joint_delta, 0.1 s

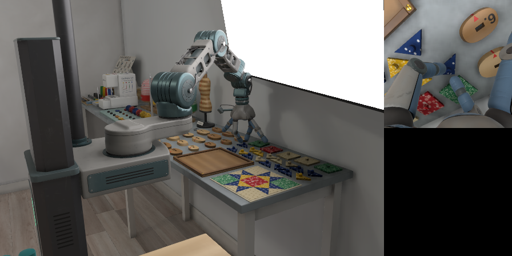R joints -5 -22 51 78 2 47 16, 663 227 39, 6 1 -100, 98 17 6, 17, tips 0 -18 157, 125 0 138, 0 18 157, -125 0 138. Torso joints 569. Base. Camera -245 -963 465, 46 85 -24, 87 -48 -3

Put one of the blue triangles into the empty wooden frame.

R499501516499500484500501t500500500i500500500m500500500r500500500 B500500500
